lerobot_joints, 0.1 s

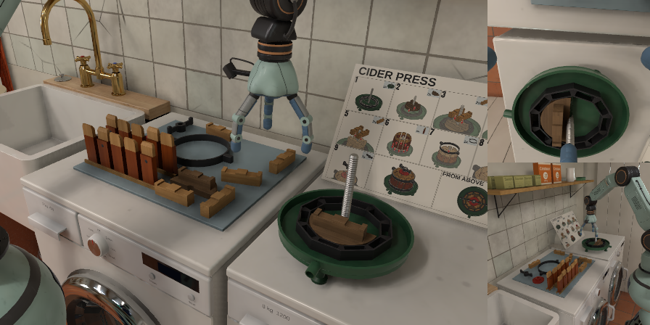R joints 28 26 94 3 57 -2, 456 -240 202, -1 0 -100, 89 -45 -1, 129, tips 0 -72 147, 63 36 147, -63 36 146. Torso joints 313. Base. Camera -176 -583 523, 75 48 -46, 54 -84 1
{"j1.pos": 27.8, "j2.pos": 25.8, "j3.pos": 94.0, "j4.pos": 2.6, "j5.pos": 56.6, "j6.pos": -2.4, "grip.pos": 91, "thumb_x.pos": 0.0, "thumb_y.pos": -72.4, "thumb_z.pos": 146.6, "index_x.pos": 63.0, "index_y.pos": 36.4, "index_z.pos": 146.8, "middle_x.pos": -62.6, "middle_y.pos": 36.1, "middle_z.pos": 146.4, "t1.pos": 312.5, "forward.pos": 0.0, "left.pos": 0.0, "turn_left.pos": 0.0}

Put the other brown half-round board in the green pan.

{"j1.pos": 20.8, "j2.pos": 26.6, "j3.pos": 96.2, "j4.pos": 1.5, "j5.pos": 54.2, "j6.pos": 14.7, "grip.pos": 90, "thumb_x.pos": 0.0, "thumb_y.pos": -72.7, "thumb_z.pos": 146.6, "index_x.pos": 62.9, "index_y.pos": 36.4, "index_z.pos": 146.9, "middle_x.pos": -62.7, "middle_y.pos": 36.1, "middle_z.pos": 146.3, "t1.pos": 312.6, "forward.pos": 0.0, "left.pos": 0.0, "turn_left.pos": 0.0}
